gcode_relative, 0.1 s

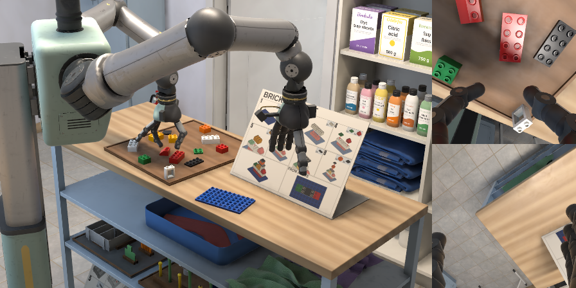R 550 -302 1143, 0 0 -100, 0 100 0, 126, tips 0 -75 145, 23 74 147, 0 74 147, -23 74 147. L 368 306 948, 1 -1 -100, 81 -58 1, 42, tips 0 31 145, 23 -102 129, 0 -29 147, -23 -102 129. Base. Camera -65 -1720 1835, 26 88 -39, 96 -28 1

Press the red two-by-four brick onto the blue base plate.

T2 G91 G1 X11.2 Y11.0 Z-1.3 A0.0 B0.0 C-0.4 S42.3
